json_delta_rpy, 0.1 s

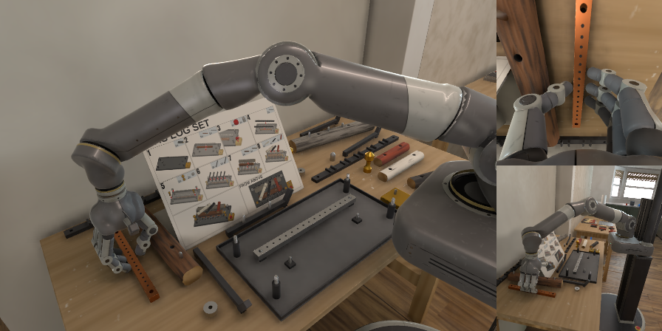R 632 475 38, 0 3 -100, 14 99 3, 23, tips 0 -24 174, 30 22 177, 0 22 177, -30 22 177. Base. Camera -8 654 644, 62 -57 -54, -70 -71 -6

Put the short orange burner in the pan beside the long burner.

{"arm": {"grip": 0.20}}
